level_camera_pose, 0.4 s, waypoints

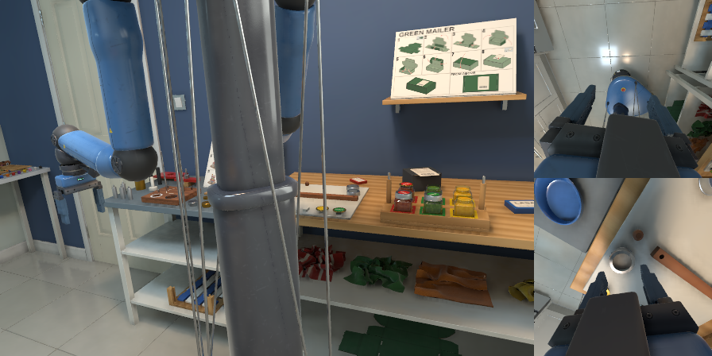R -21 421 1436, 0 100 0, 94 0 34, 61. L -563 339 1014, 0 100 0, 61 0 79, 94. Base. Camera 1284, -2 26 97, 100 7 0
R495605609500600500594500534061 L359585503500600500561500579094 B500500500

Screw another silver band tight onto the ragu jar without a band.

R494615612
